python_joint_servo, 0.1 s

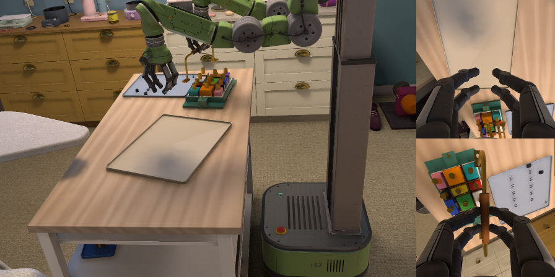R joints -6 -34 88 66 50 -142 81, 468 -176 200, 17 -7 -98, 91 -36 18, 10, tips 18 -14 146, 18 12 146, -18 12 145, -18 -14 146. L joints 6 -6 81 40 64 -152 -141, 528 240 206, 0 -1 -100, 94 -34 1, 22, tips 18 19 146, 18 -19 146, -18 -19 146, -18 19 147. Torso joints 724. Base. Camera 136 1559 768, 17 -85 -49, -99 -14 -9
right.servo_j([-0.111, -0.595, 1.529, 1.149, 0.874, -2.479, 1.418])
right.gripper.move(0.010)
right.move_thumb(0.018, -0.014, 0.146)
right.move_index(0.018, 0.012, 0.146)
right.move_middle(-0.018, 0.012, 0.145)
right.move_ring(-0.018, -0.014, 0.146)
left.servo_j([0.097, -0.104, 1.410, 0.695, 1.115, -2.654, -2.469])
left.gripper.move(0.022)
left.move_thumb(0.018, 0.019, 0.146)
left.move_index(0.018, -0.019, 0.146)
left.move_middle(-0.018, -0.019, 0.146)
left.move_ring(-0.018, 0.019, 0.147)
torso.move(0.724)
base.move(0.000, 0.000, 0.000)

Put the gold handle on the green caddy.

right.servo_j([-0.169, -0.709, 1.525, 1.267, 0.899, -2.477, 1.308])
right.gripper.move(0.000)
right.move_thumb(0.018, 0.011, 0.133)
right.move_index(0.018, -0.023, 0.124)
right.move_middle(-0.018, -0.021, 0.125)
right.move_ring(-0.018, 0.021, 0.125)
left.servo_j([0.097, -0.104, 1.408, 0.697, 1.113, -2.653, -2.470])
